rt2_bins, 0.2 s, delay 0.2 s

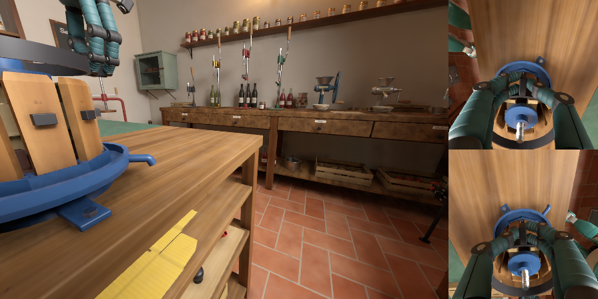R 557 15 189, -3 0 -100, -80 -60 3, 6, tips 0 -13 145, 12 11 146, -12 11 146. L 433 185 189, -2 0 -100, 80 59 -1, 6, tips 0 12 145, 12 -12 146, -12 -12 146. Base. Head -27 17. Camera 182 -42 135, 85 -43 -30, -45 -89 0

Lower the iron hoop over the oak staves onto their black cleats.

0 128 128 119 128 128 128 255 128 128 128 128 128 128 128 128 128 127 128 120 129 129 128 255 128 128 128 128 128 128 128 128 128 128 128 128 128 128
